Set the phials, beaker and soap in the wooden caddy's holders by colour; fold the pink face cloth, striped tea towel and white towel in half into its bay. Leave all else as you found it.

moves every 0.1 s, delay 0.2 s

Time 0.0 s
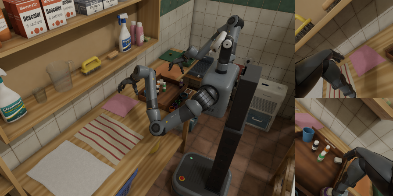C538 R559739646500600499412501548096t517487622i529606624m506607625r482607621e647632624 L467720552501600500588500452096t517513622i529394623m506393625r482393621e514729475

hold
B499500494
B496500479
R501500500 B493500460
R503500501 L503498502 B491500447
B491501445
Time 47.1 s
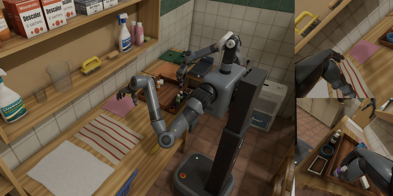C538 R572761643500600500431500428014t517531624i525561624m506563624r487540562e662676645 L468718526500600500577500436096t517513622i529394623m506393625r482393621e524731455

R500475499t500508498
R500464499t501508498r500501498
R500456499r500501498
R500452497
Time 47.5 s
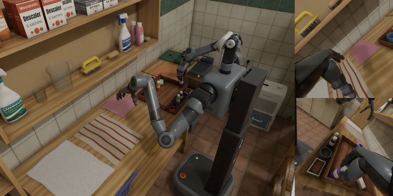C538 R572753643500600500431500428013t516531624i525560625m506563625r487540559e664674644 L468718526500600500577500436096t517513622i529394623m506393625r482393621e524731455

R497455488499497500500t501509497m500495498r500501499e503485495
R493462477499494500500t501510497i500495498
R489477465500492500500r500501499
R486491456500490500500r500501499
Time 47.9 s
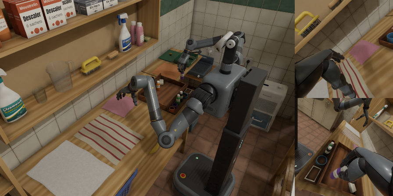C538 R571735641500600500432500426013t517532624i525560625m506562625r487541557e667667642 L468718526500600500577500436096t517513622i529394623m506393625r482393621e524731455

R485498453500489500500
R485500453500489500500
R485500452499489500500
R486500452499489500500
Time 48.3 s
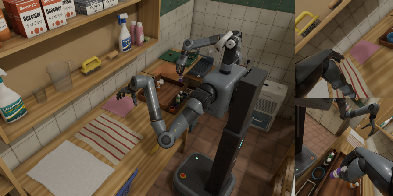C538 R565729620500600501446501416013t517532623i525560624m506562625r486543556e662666644 L468718526500600500577500436096t517513622i529394623m506393625r482393621e524731455

R486499452500489500500e466499505
R486500452500488500500e464498504
R486503452499488501500
R486508455499490501500
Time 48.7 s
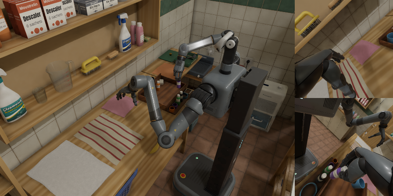C538 R559729602500600500459500409013t517532623i525560624m506562625r486543556e648667647 L468718526500600500577500436096t517513622i529394623m506393625r482393621e524731455

R489522465500492500500
R493535476500494500500
R497540488
R500539497
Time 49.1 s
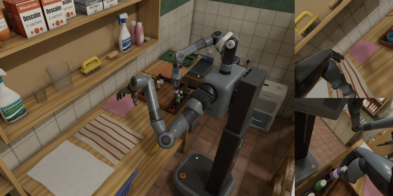C538 R553734583501600500474500403013t517532623i525560624m506562625r486543556e631669647 L468718525500600500577500436096t517513622i529394623m506393625r482393621e523731455

R501529501
R501517501
R500507500
hold
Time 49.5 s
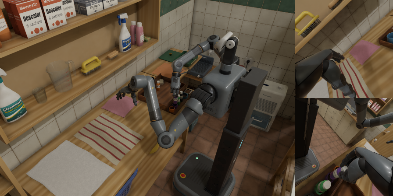C538 R552750580501600500476500403013t517532623i525560624m506562625r486543556e625676648 L468718526500600500577500436096t517513622i529394623m506393625r482393621e523731455

hold
Rm500494498
R501500501
R501501501500500502500
R502504501499500503500
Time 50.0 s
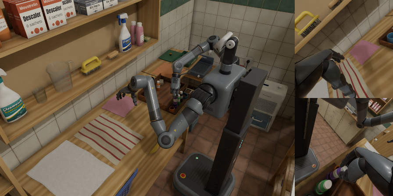C538 R552752580500600500476500403013t517532623i525560624m506562625r486543556e625677648 L468718526500600500577500436096t517513622i529394623m506393625r482393621e523731455

R502508502499500502500
R501511501
R501513500500500501500
R500514500
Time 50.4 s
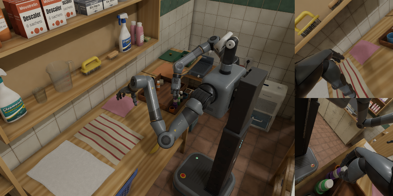C538 R553753580497600499476498403013t517532623i525560624m506562625r486543556e627679648 L468718526500600500577500436096t517513622i529394623m506393625r482393621e523731455

R500512500
R500509500
R500505500
hold
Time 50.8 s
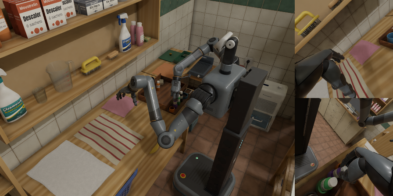C538 R553759580496600499476498403013t517532623i525560624m506562625r486543556e626682648 L468718526500600500577500436096t517513622i529394623m506393625r482393621e523731455

hold
Rt501505499i500498500m500497499
Rt500499500i500499500m500499500
Ri500501500m500501500
Rt500499500i500502500m500502500
Rt500499500i500503500m500503500
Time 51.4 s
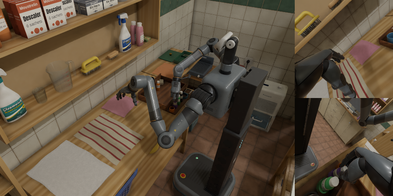C538 R553761580496600499476498403014t517531624i525560625m506562625r486543556e626682648 L468718526500600500577500436096t517513622i529394623m506393625r482393621e523731455

Rt500497500i500503500m500503500
Rt500493500i501508500m500506500r500499504
Rr500499505
Rr500500506
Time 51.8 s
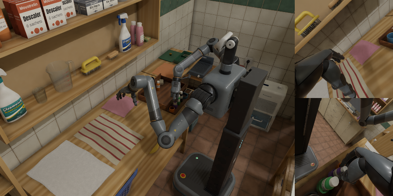C538 R553761580496600499476498403019t517529624i525563625m506565625r486543556e626682648 L468718526500600500577500436096t517513622i529394623m506393625r482393621e523731455

Rr500499505
Rr500499505
hold
R501497500r500499502
